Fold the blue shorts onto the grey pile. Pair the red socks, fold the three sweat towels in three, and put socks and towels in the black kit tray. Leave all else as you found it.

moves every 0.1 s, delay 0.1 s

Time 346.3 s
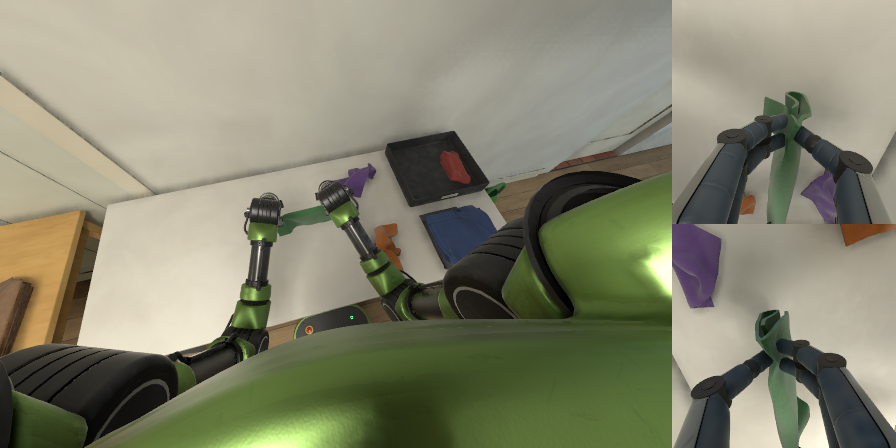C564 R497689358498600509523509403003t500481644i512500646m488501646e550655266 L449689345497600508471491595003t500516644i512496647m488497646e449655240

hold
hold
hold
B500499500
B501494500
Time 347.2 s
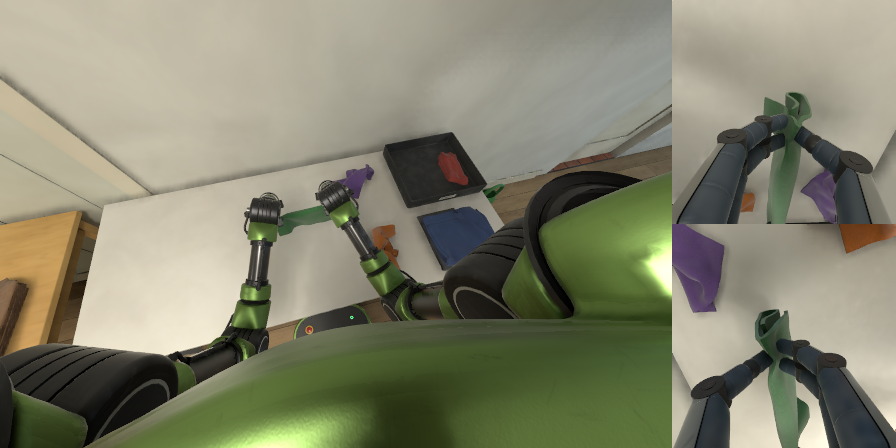C564 R498689358498600509523509403003t500481644i512500646m488501646e552655267 L450689346498600508471491595003t500516644i512496647m488497646e451655241

B505458499
B505452500
B506447500
B506442499
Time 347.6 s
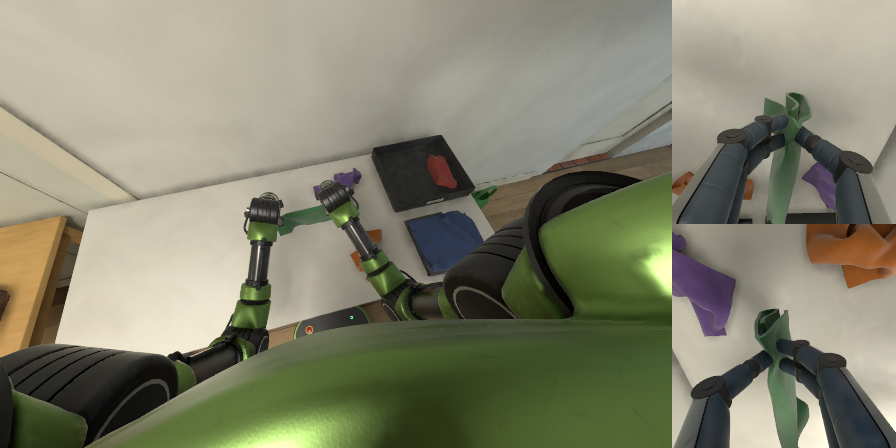C564 R498689358498600509523509403003t500481644i512500646m488501646e551655266 L450689345498600508471491595003t500516644i512496647m488497646e449655240

B506438499
B507435499
B508434499
B508432500
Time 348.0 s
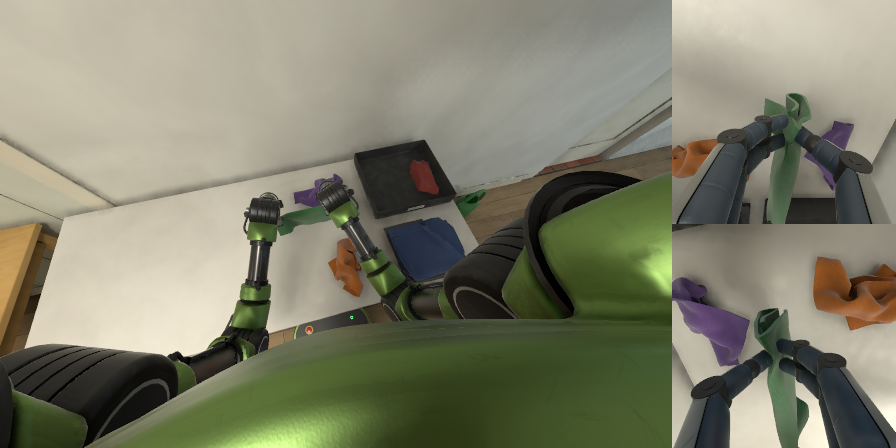C564 R498689358498600509523509403003t500481644i512500646m488501646e551655267 L450689345498600508471491595003t500516644i512496647m488497646e449655240

L500500499 B507432500
B507432499
B507434499
B507436499
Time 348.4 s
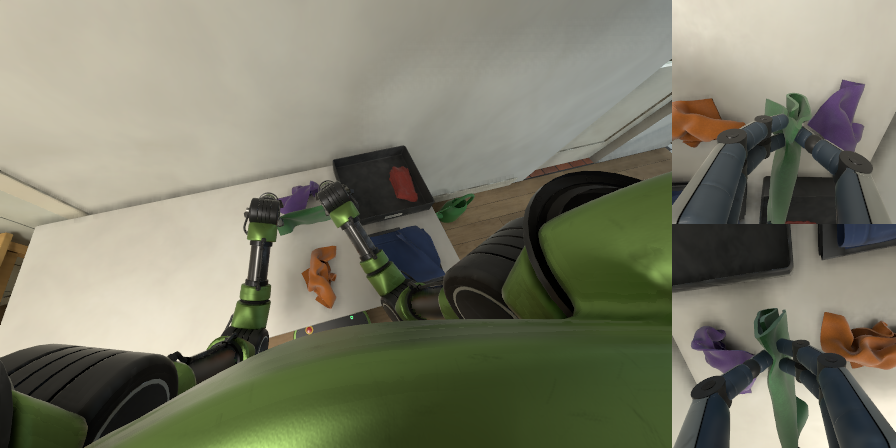C564 R497689358498600509523509403003t500481644i512500646m488501646e550655266 L449689345498600508471492595003t500516644i512496647m488497646e449655239

B507439499
B506443500
B506448500
B505453499
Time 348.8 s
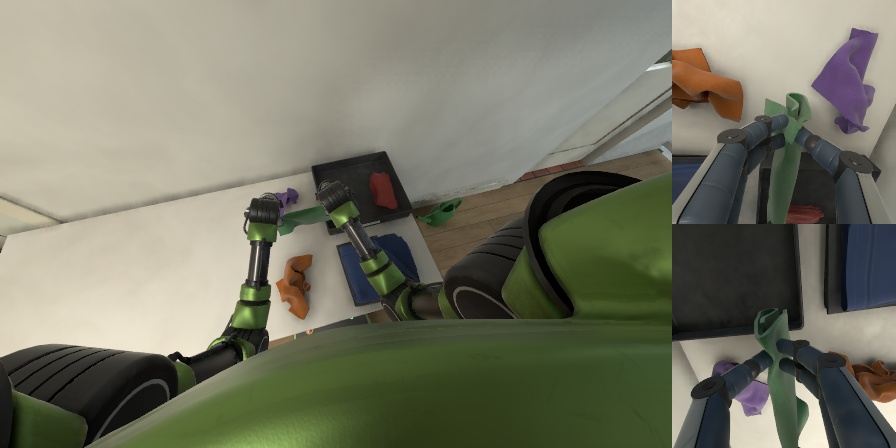C564 R497690358498600509523509403003t500481644i512500646m488501646e549655266 L449689345498600508471491595003t500516644i512496647m488497646e448655239

B504459499
B504466500
B503473500
B502480500
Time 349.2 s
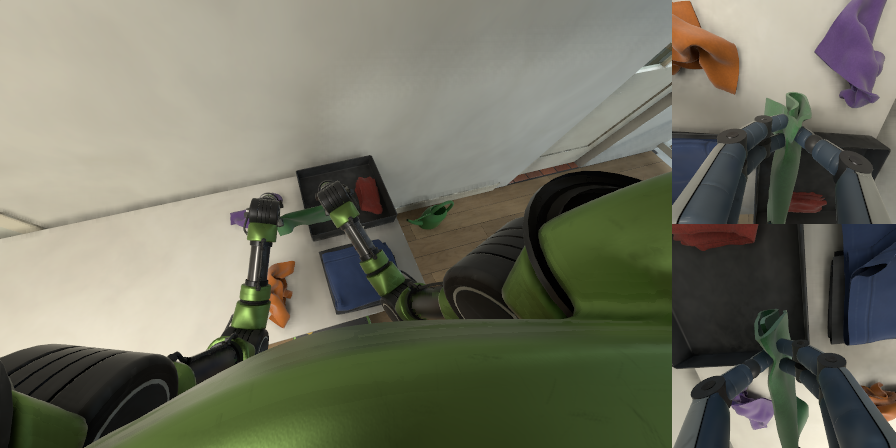C564 R497689358498600509523509403003t500481644i512500646m488501646e549655266 L449689345498600508471491595003t500516644i512496647m488497646e448655239

B501487500
hold
hold
hold
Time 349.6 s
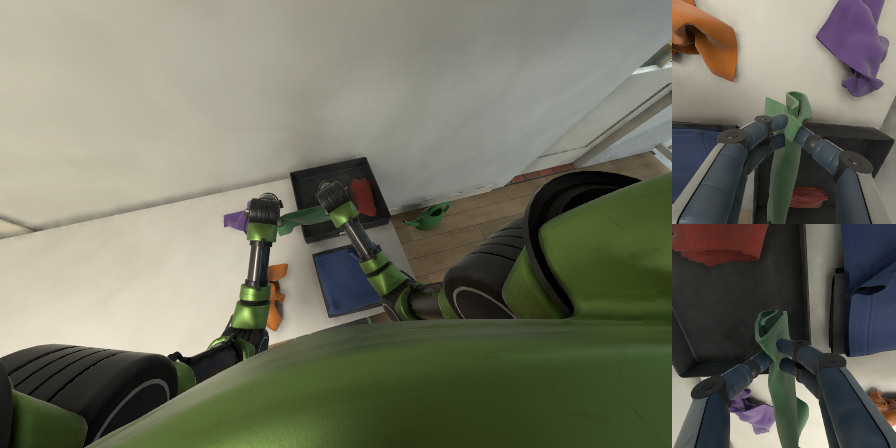C564 R497690358498600509523509403003t500481644i512500646m488501646e549655266 L449689345498600508471491595003t500516644i512496647m488497646e448655239

hold
hold
R503500500 L503499500
R507500501500501500500 L507499501
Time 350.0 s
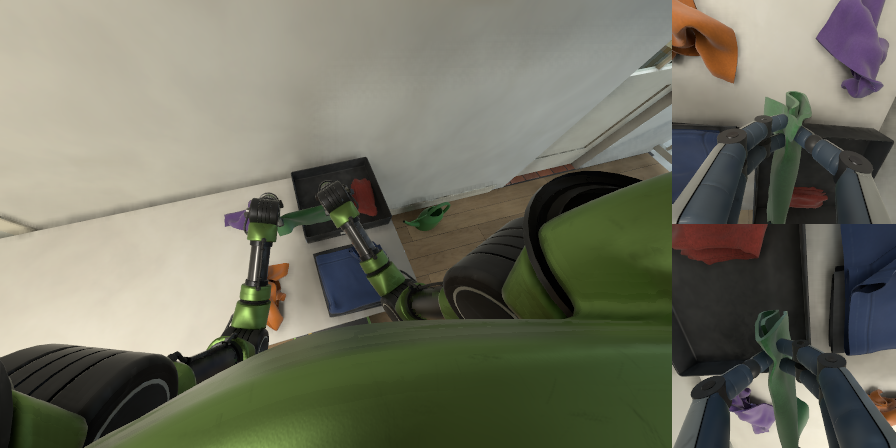C564 R498689358498600509523509403003t500481644i512500646m488501646e551655266 L450689345498600508471491595003t500516644i512496647m488497646e449655240

R513500502500502500500 L513500502
R521500504499503500500 L520500504499501500500
R527500506499503500500 L527501505
R531501507498504500500 L531502506498501500500
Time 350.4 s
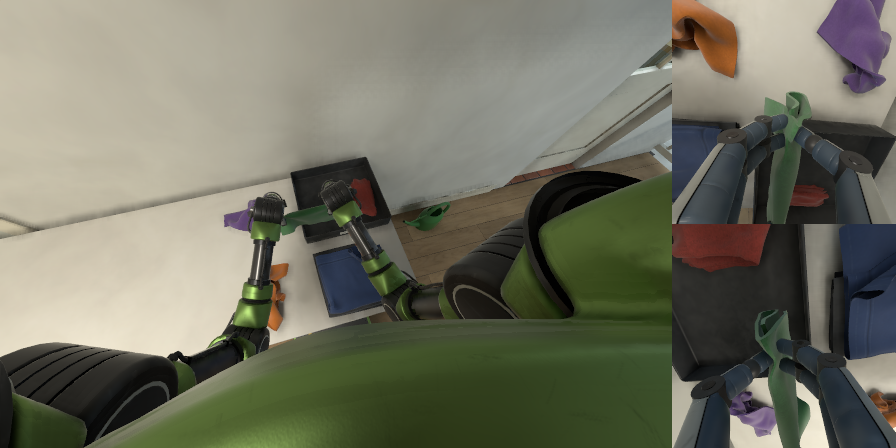C564 R501690359498600508521509403003t500481644i512500646m488501646e551655266 L453689346498600508471492595003t500516644i512496647m488497646e449655241

R532502507498504500500 L532503507
R532503506498505499500 L532504506498501499500
R531505505498505499500 L531505505498501499500
R530507505498505499500 L531508504498501499500
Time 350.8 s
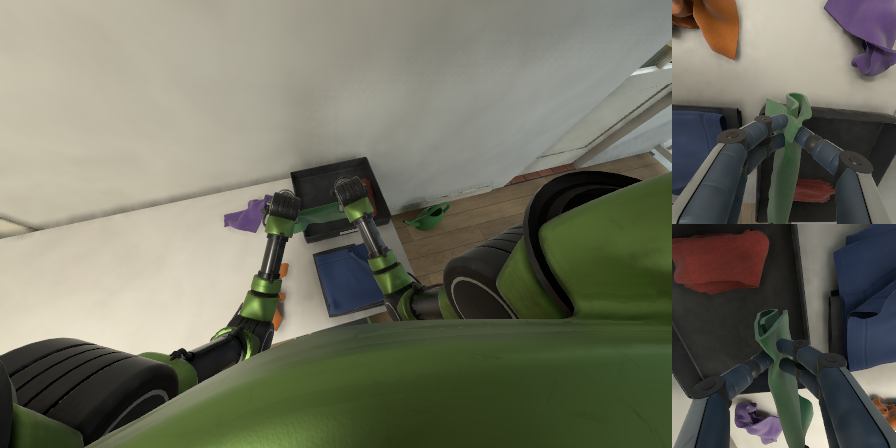C564 R512691361498600506516506401003t500481644i512500646m488501646e552655265 L464690349498600506472494596003t500516644i512496647m488497646e451654246

R530510504498505499500 L530511503498502499500
R527514502498505499500 L527515501497502499500
R524519500497505499500 L523519499497502499500
R519524497498504499500 L518523497
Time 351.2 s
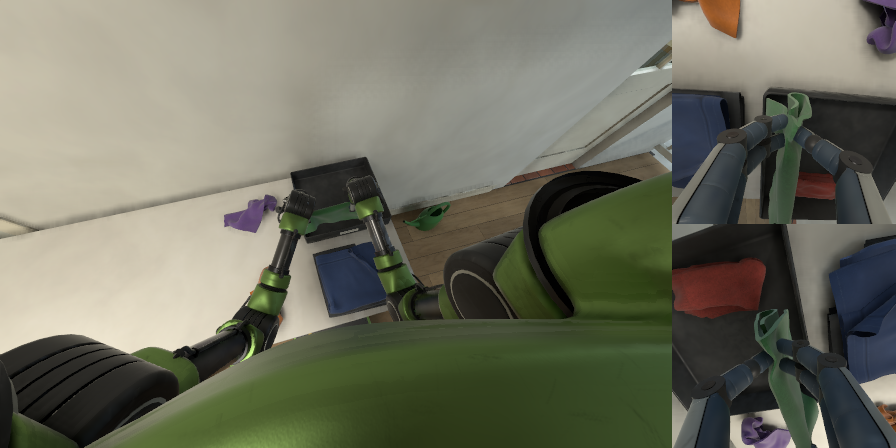C564 R522694363499600503510503401002t500481644i512500646m488501646e553655264 L474694350499600503474497597003t500516644i512496647m488497646e454653250

R514527495498503499500 L514527495498501499500
R509529493 L508530493
R504530493 L504531493
R502531494 L501531493
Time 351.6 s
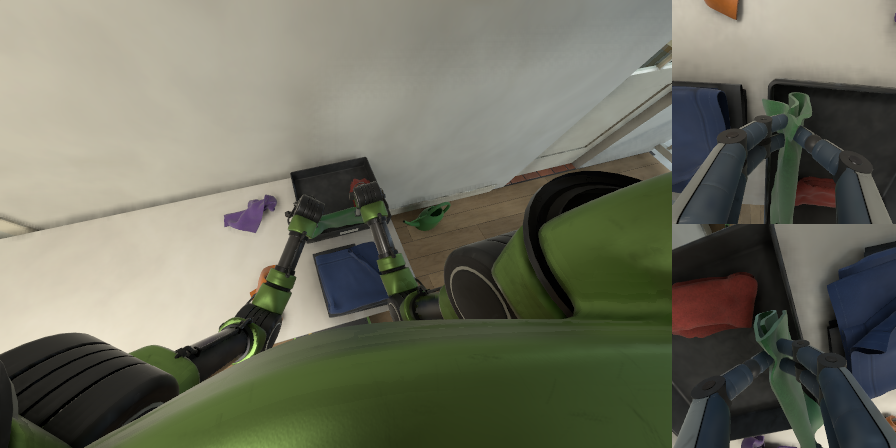C564 R528703362500600500506500400002t500481644i512500646m488501646e554655262 L480703349500600500475500597003t500516644i512496647m488497646e455653251

R500531496500501500500 L500531496
R498529504498501499500 L498528504498500499500
R496525513496501499500 L496525513496500498500
R494522521493500498500 L494522521493500498500
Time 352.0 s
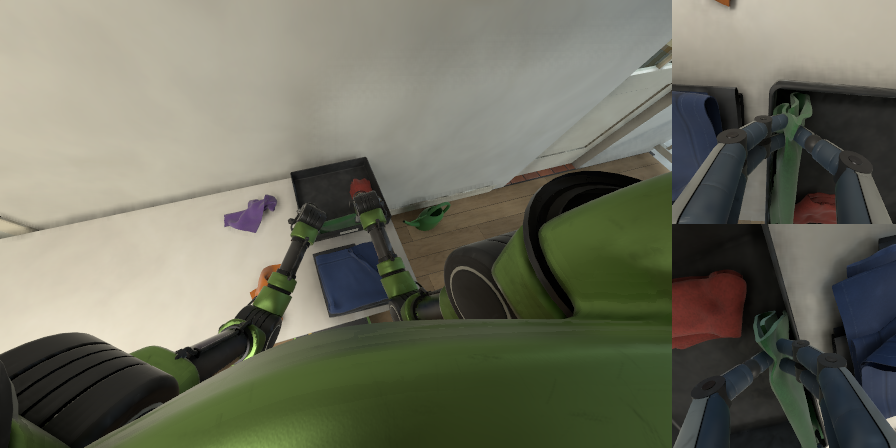C564 R528715361501600499506499400002t500481644i512500646m488501646e554655262 L480715348500600499475501597003t500516644i512496647m488497646e455653251

R493520525492500498500 L493520525492500498500
R493518526491500498500 L493518526491500498500
R493515526491499498500 L492517526491500497500
R493512524491499498500 L493514524491500497500
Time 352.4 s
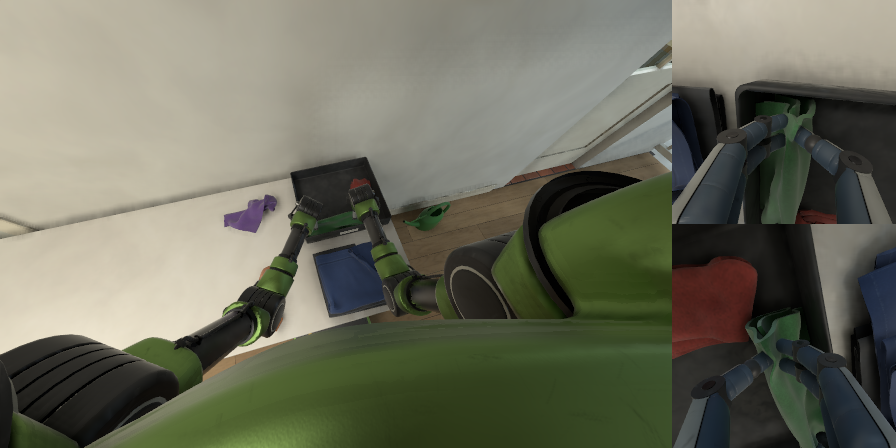C564 R526722369503599489506489401002t500481644i512500646m488501646e550654275 L478722356503599489475511596003t500516644i512496647m488497646e457649263

R494509521492499498500 L493511521492500498500
R495506517494499498500 L495507517494500498500
R496504512496499498500 L496505512496500498500
R498501507498500499500 L497502507498500499500
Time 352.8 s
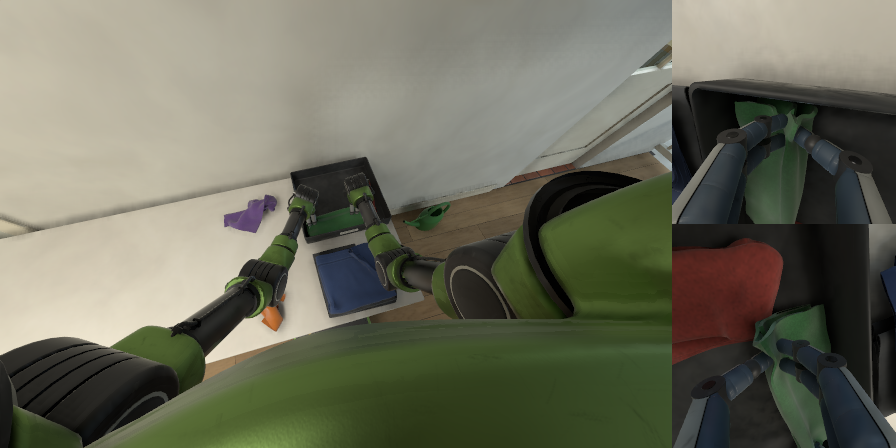C564 R524727377506598479507479402002t500481644i512500647m488501646e546650289 L476727364506598479476522595003t500516644i512496647m488497646e459641278

hold
hold
R500499499500500500500
hold
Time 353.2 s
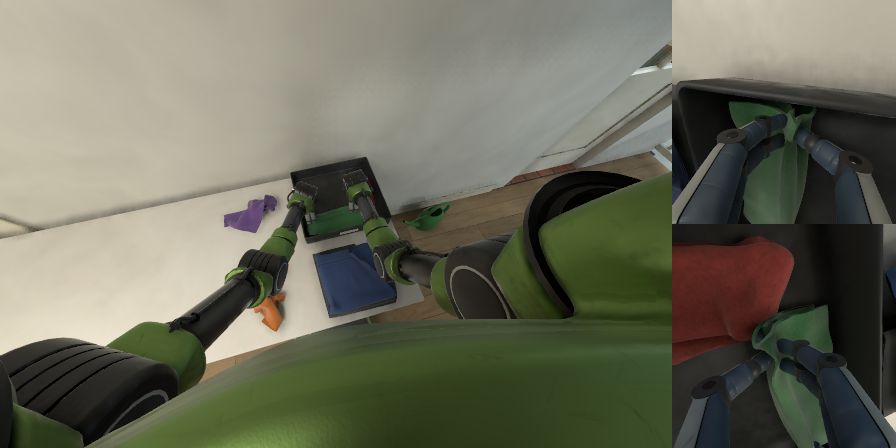C564 R524727379507597477507477403002t500481644i512500647m488501646e545649293 L476728366507597477476524594003t500516644i512496647m488497646e459639282

hold
R499500501498500500500 L499500501499500500500
R498500502496500499500 L498500503
R498501505494500499500 L498500506498500499500
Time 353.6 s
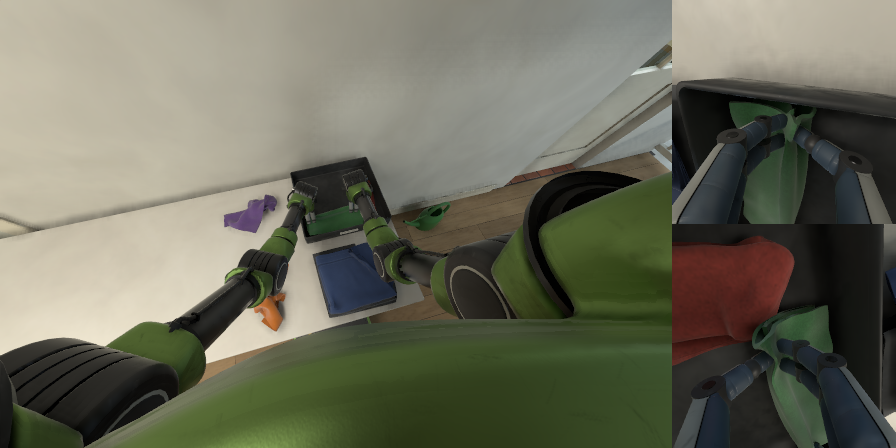C564 R524727379507597477507476403002t500481644i512500647m488501646e544648294 L476728366507597477476524594003t500516644i512496647m488497646e459639283

R498502507493500498500 L497500507498500499500
R498501506494500498500 L498500506498500499500
R498500504496500499500 L498499504
R499499501498500499500 L499499501499500500500
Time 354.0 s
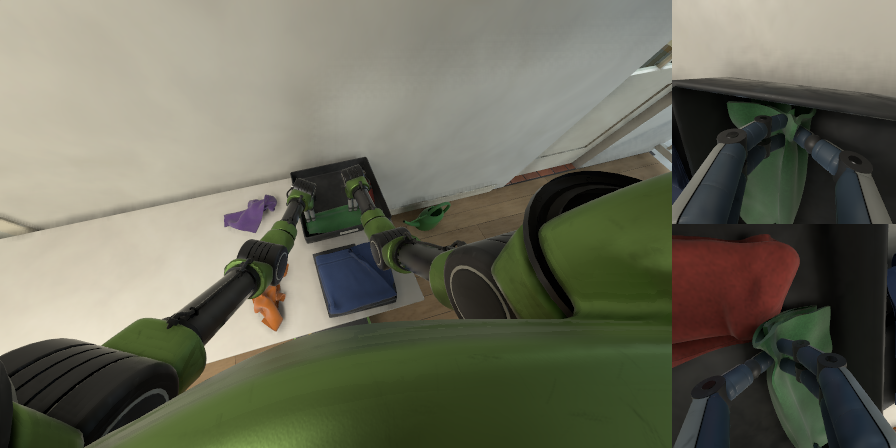C564 R523728381509595469506468405002t500481644i512500647m488501646e542645302 L475729368507596474476527593003t500516644i512496647m488497646e460635288

hold
R500499499
hold
hold
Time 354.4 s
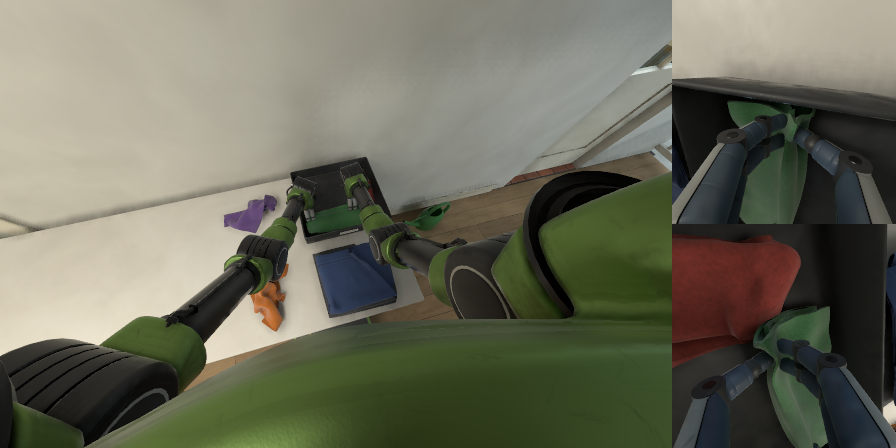C564 R523728382509594467506467406002t500481644i512500647m488501646e542643304 L475729369507596473476528593003t500516644i512496647m488497646e460633290

Rt500520492m500485492 Li500519490m500516492
Rt500513496i500493495m500495496 Lt500487494i500509494m500506495
Rt500498500i500514499m500515500 Lt500503500i500489499m500487500
Rt500488502i500522500m500527501 Lt500515501i500477499m500476500
Rt500485502i500528500m500526501 Lt500518502i500478500m500478501
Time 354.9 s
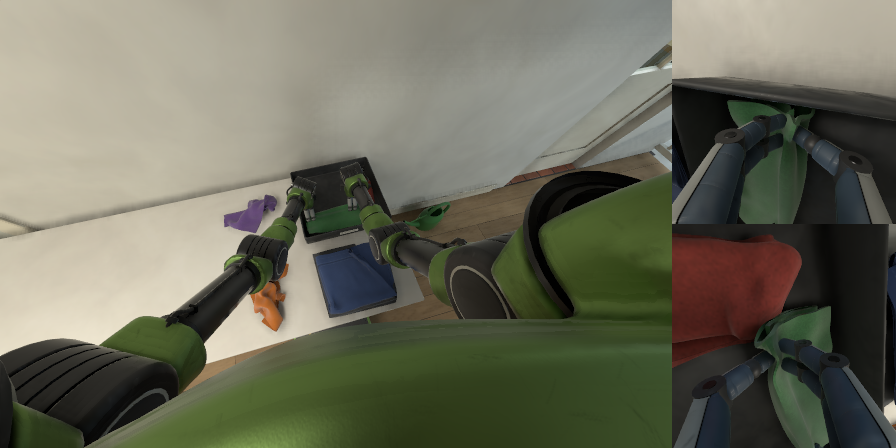C564 R523728382509594467506467406005t500482644i512504646m488505646e542643304 L475729369507596473476528593005t500516644i512493647m488493646e460633290

Ri500522500m500519500 Li500480500m500481500
Ri500512500m500508500 Li500490500m500491500
Rt500499500i500504500 Li500496500
Lt500499500
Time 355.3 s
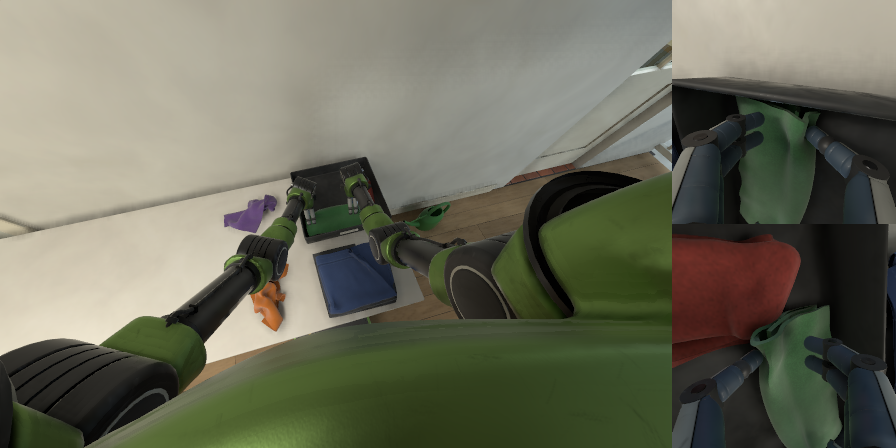C564 R523728382509594467506467406045t500468646i512531646m488530646e542643304 L475729369507596473476528593046t500533645i512470646m488469646e460633290

Lt500499500
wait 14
R500498498
L500498498
hold
hold
hold
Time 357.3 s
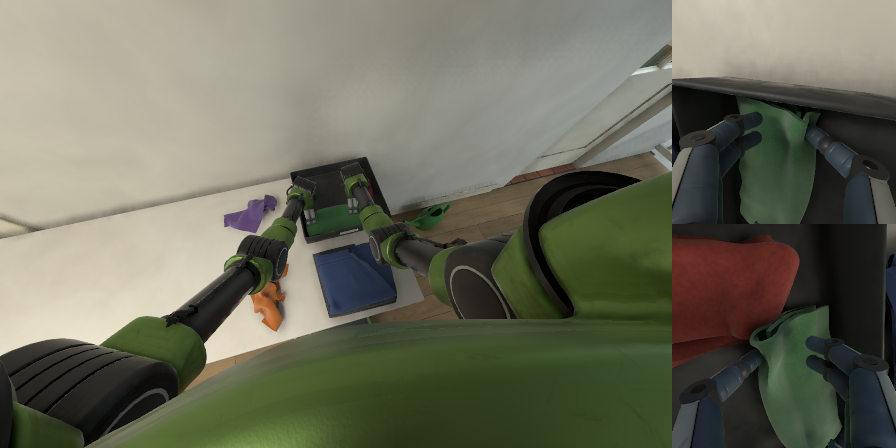C564 R523728381509594467506467406046t500468645i512531647m488531647e542644303 L475728369507596473476528593046t500532645i512469646m488469646e460633290

R498500505502500501500t500496500i500504500m500504500 L498500504502500500500t500504500i500495500m500496500
R497500510504500502500 L496500510505500501500
R495495516508500502500t500496500m500504500 L495495516509500502500i500496500
R495489517511500503500 L494489517511500503500m500498500
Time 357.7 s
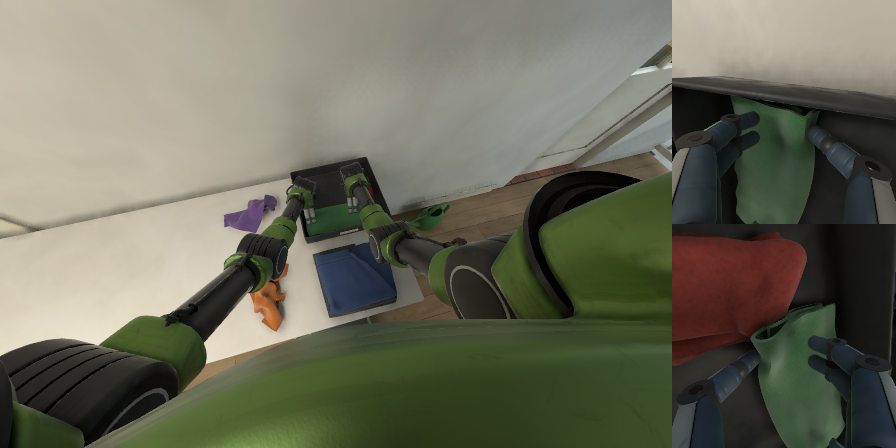C564 R522728384508595470506469405052t500465645i512534646m488534647e541643304 L474729371507597477476524594053t500535645i512465646m488466646e460632291

R496480513512500503500 L496480513511500503500
R497473506512501503500 L497473506510500503500
R498469499511501503500 L497469498508500502500
R497469494509502502500 L497468493506500502500
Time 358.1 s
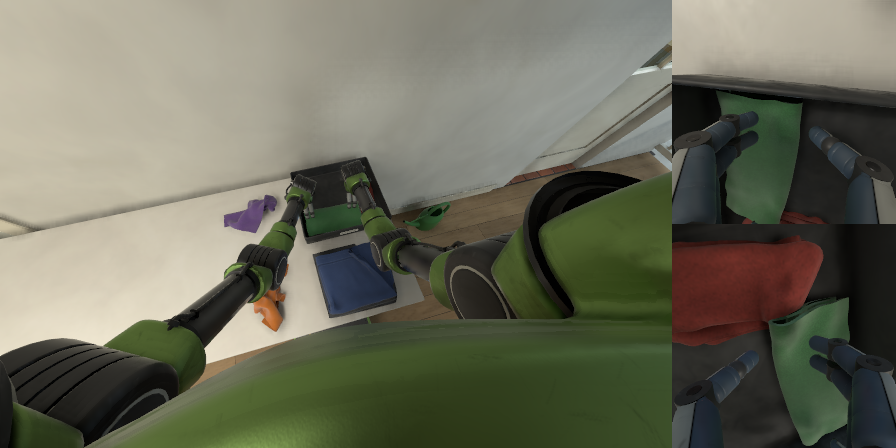C564 R521721389505599483507483402054t500464645i512535646m488535647e543645300 L473722376503599489475511596054t500536645i512465646m488465646e459637285

R496470491508502502500 L496468490505499501500
R495470489507502502500 L495469488504499501500
R495471487506502502500 L493471486503499501500
R494472485505501501500 L492472484503499501500
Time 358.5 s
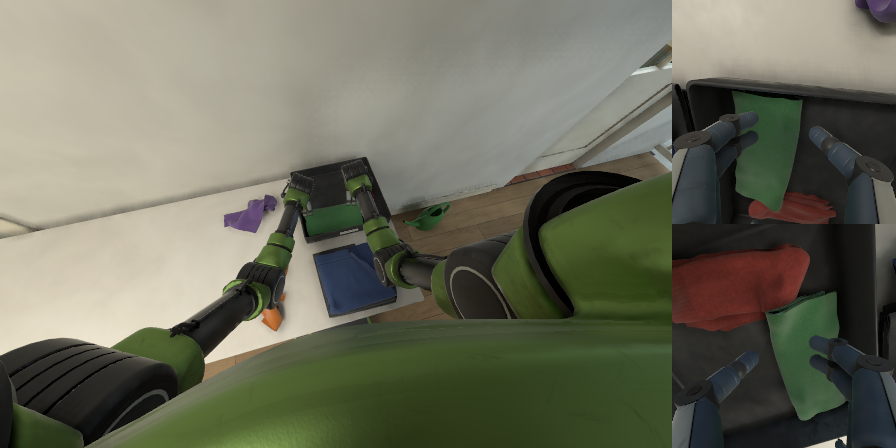C564 R519711387501600494505494400054t500464645i512535646m488535647e545650291 L471711373502600495474505597054t500536645i512465646m488465646e457643275

R493475484504501501500 L490474482503498501500
R493477482503500501500 L487477480502497501500
R493480481 L485480478501496501500
R492482480501500500500 L484483477501496501500
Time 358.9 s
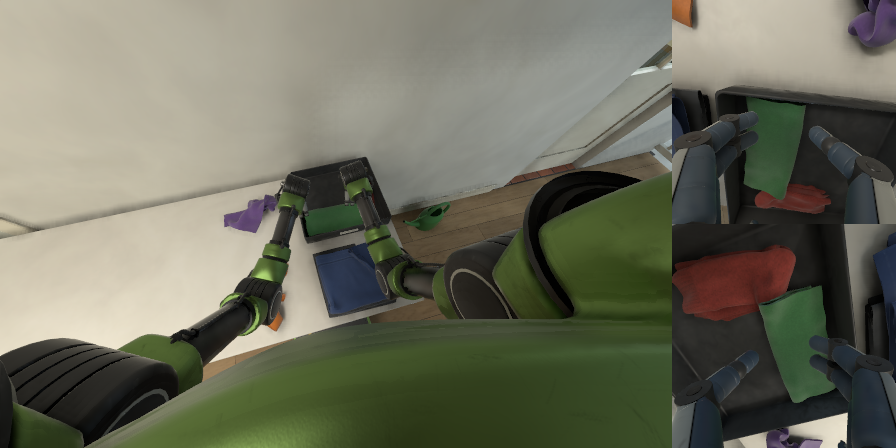C564 R517702381500600499504499400054t500464645i512535646m488535647e546652283 L468702367501600499472501596054t500536645i512465646m488465646e455648267

R492486481501500500500 L485486478501496501500
R493488482 L486489481501496500500
R495492485 L488492485500497500500
R497494489 L491495488500497500500
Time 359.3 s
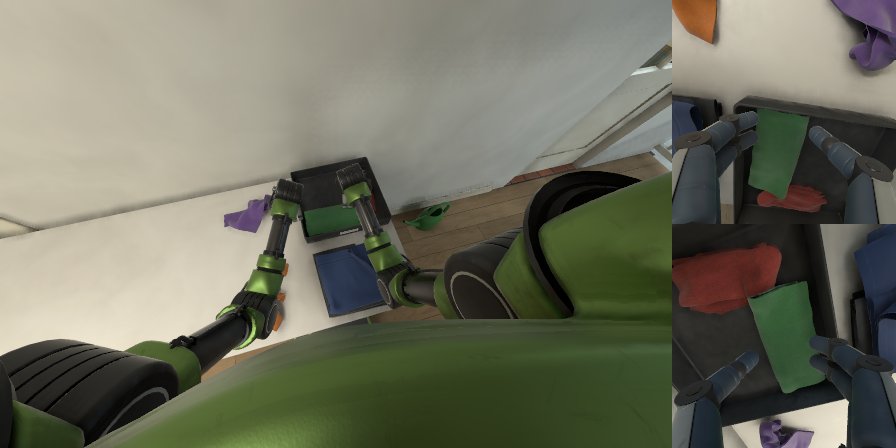C564 R515697375500600500504500400054t500464645i512535646m488535647e547653278 L462697360500600500467500594054t500536645i512465646m488465646e453651259

R498497494 L495497493
hold
hold
hold
hold
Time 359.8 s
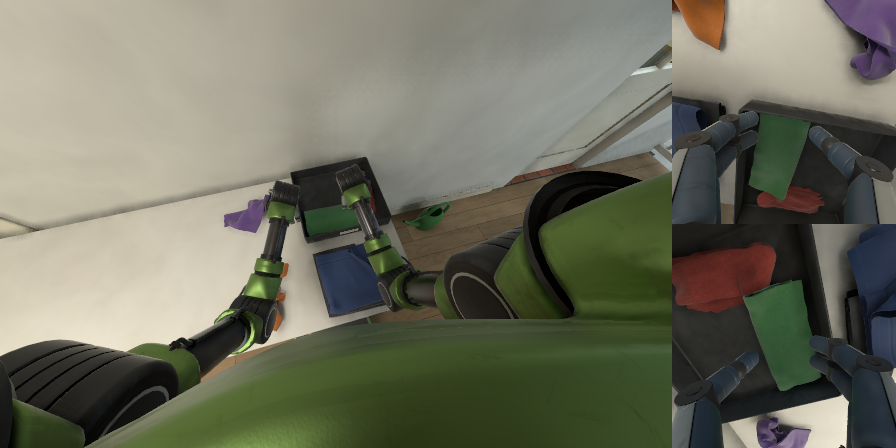C564 R514697373500600500504500400054t500464645i512535646m488535647e548654276 L461697358500600500465500594054t500536645i512465646m488465646e452652257

hold
B503505500
B507515500
R498499499 B512526499
B517536499
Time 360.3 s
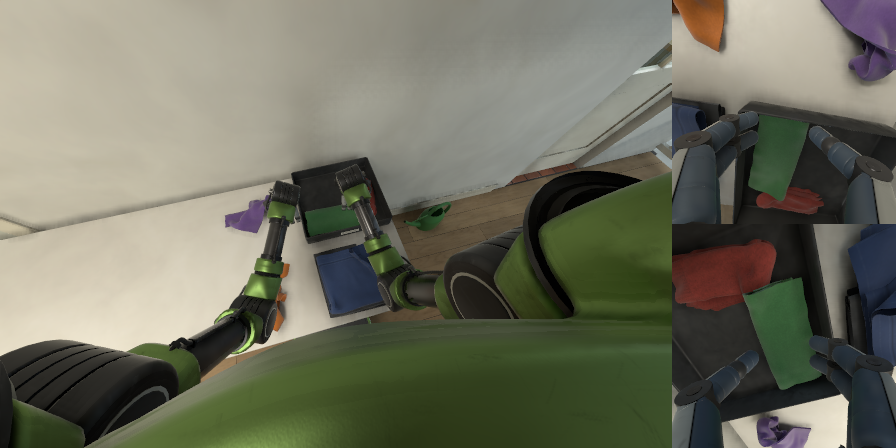C564 R513697373499600500504500400054t500464645i512535646m488535647e545654277 L460696359500600500465500594054t500536645i512465646m488465646e450652257

R494499499 B521545499
L496500499 B523552499
B525556499
B527558499
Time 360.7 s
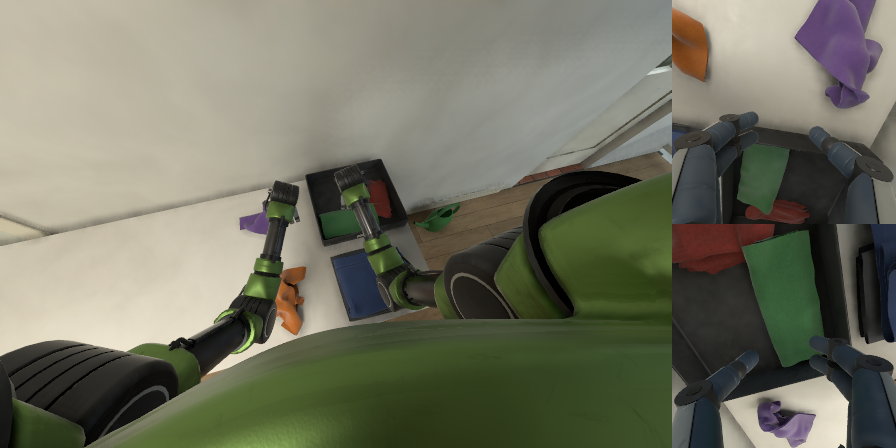C564 R513697373500600500504500400054t500464645i512535646m488535647e547654277 L460697358500600500465500594054t500536645i512465646m488465646e452652257

B528559499
B527557499
B525554499
B522548499
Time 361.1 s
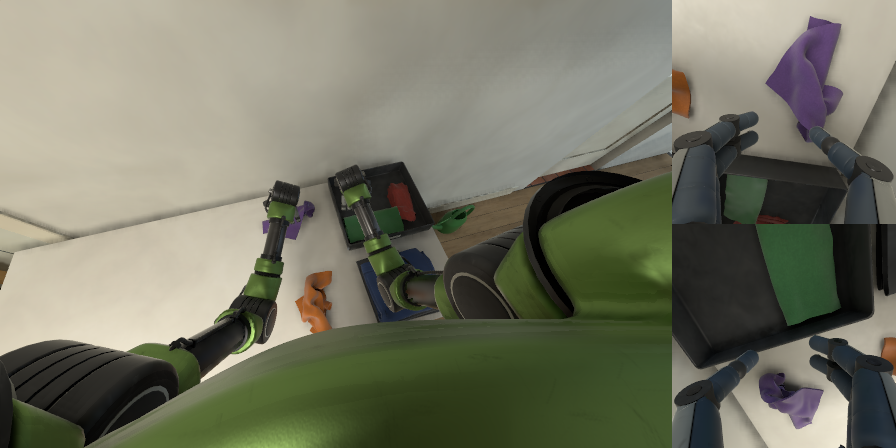C564 R514696373500600500504500400054t500464645i512535646m488535647e548654277 L461696358500600500465500594054t500536645i512465646m488465646e453652257

B519541500
B514532500
B510522500
B505511500
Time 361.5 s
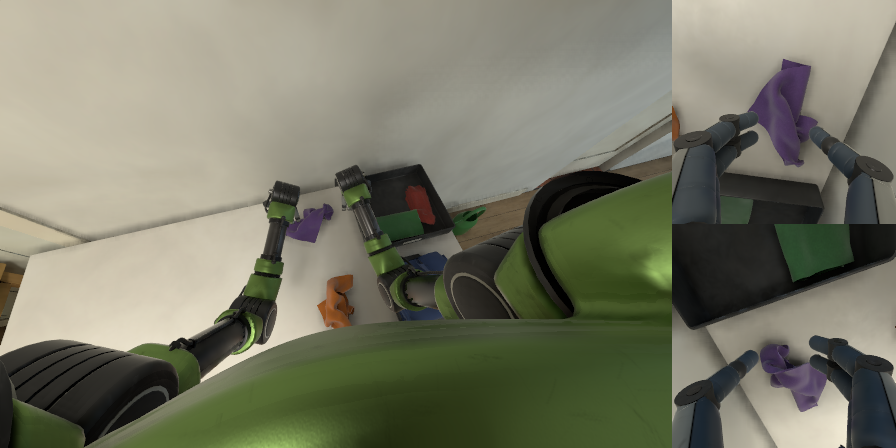C564 R515696373500600500504500400054t500464645i512535646m488535647e550654276 L462697358501600500465500594054t500536645i512465646m488465646e454652256

hold
hold
L502499499
hold
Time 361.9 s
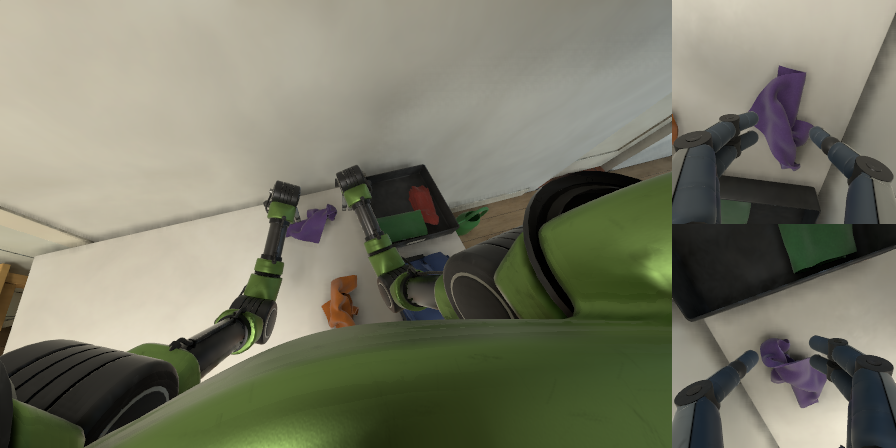C564 R514696373500600500504500400054t500464645i512535646m488535647e548654276 L461696358500600500465500594054t500536645i512465646m488465646e453652257

hold
hold
hold
hold
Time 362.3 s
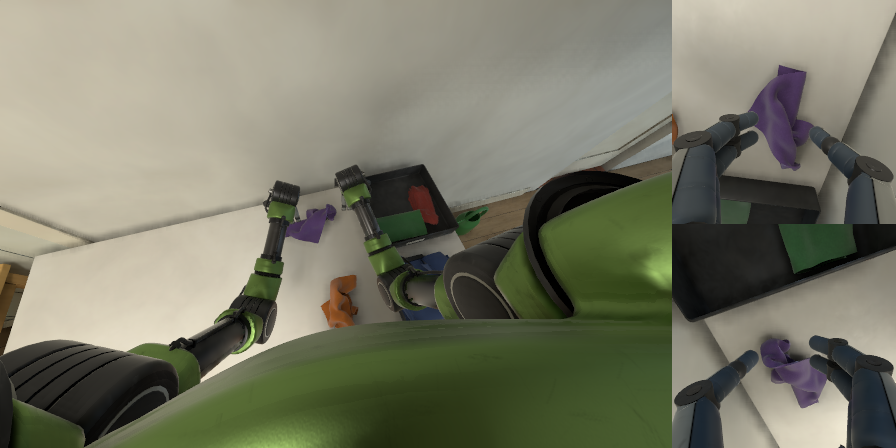C564 R514696373500600500504500400054t500464645i512535646m488535647e548654276 L461697358500600500465500594054t500536645i512465646m488465646e453652257

hold
R494499495500501500500t500505500i500495500m500495500 L496499497500499500500t500495500i500505500m500505500
R485500491500502500500t500508500i500493500m500492500 L489499495t500492500i500508500m500508500
R475502485500503500500t500506499i500495499m500495499 L482500493500497500500t500494499i500505500m500505500
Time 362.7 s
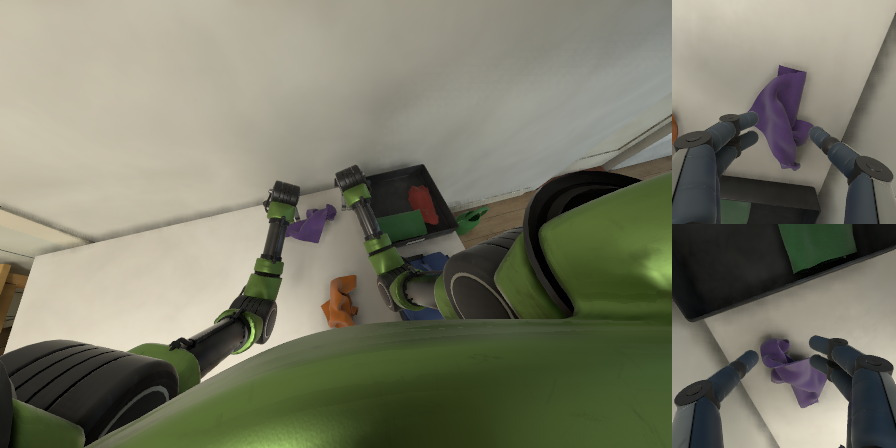C564 R513696373500600500504500400053t500464646i512534646m488535647e547654276 L460696358500600500465500594053t500535646i512465646m488465646e452652257

R469504480500504500500t500502500i500498500m500497500 L477500491500496500500t500498500
R465506478500505500500t500505500i500496500m500495500 L474501490500495500500t500495500i500505500m500505500
R465508477500505500500 L474501489500494500500
R466511478501505500500i500496500m500496500 L474502488500493500500i500505500m500505500
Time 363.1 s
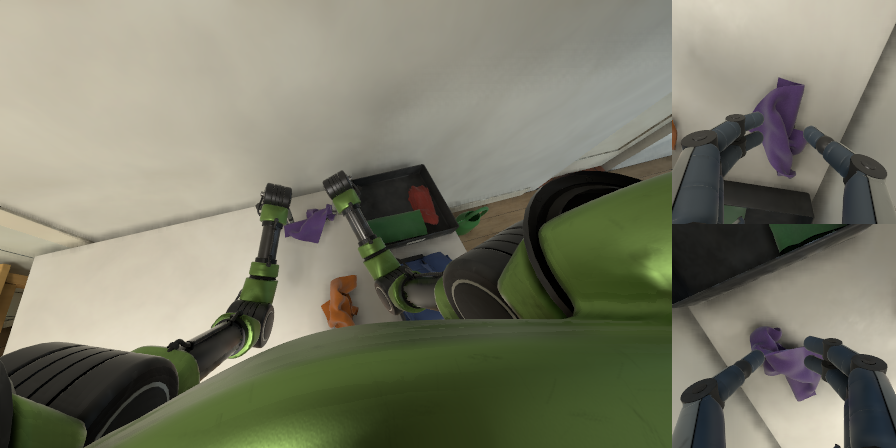C564 R504698367500600500499500400041t500471645i512529646m488528647e546654275 L453697356500600500461500592041t500529645i512471647m488471646e451652254

R467514478501505500500t500505499i500497499m500496499 L474502488500492500500t500493498i500506499m500506499
R468518478500505500500t500512496i500491498m500491497 L473503487500491501500t500499500i500501500m500501500
R470520479500505501500t500502500i500499500m500499500 L473504487500490501500
R473524480500504501500t500496501m500502501 L474504487500489501500
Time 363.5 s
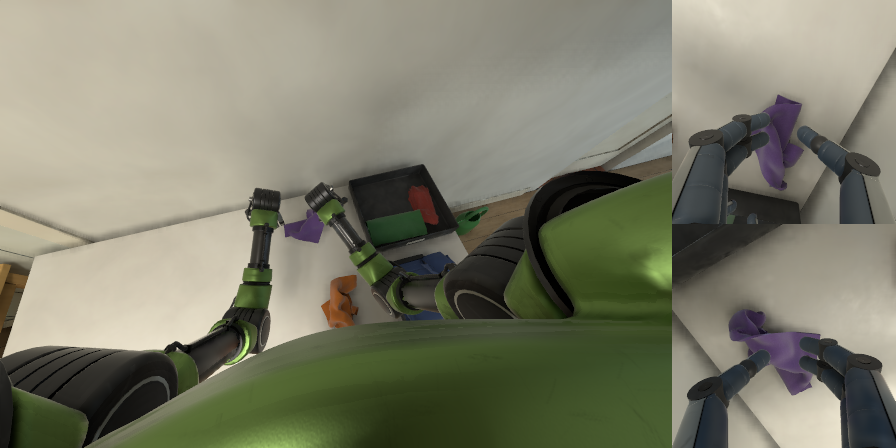C564 R492703359500600500493500400027t500479644i512523645m488522645e544654274 L444698352501600500453500588028t500522644i512477646m488477646e449653250

R476528481500504500500 L475506487500488500500
R480532483500503500500i500501501 L478508487500488500500t500501500
R484534485500503500500 L481509488500487500500
R488534488 L485509490500488501500
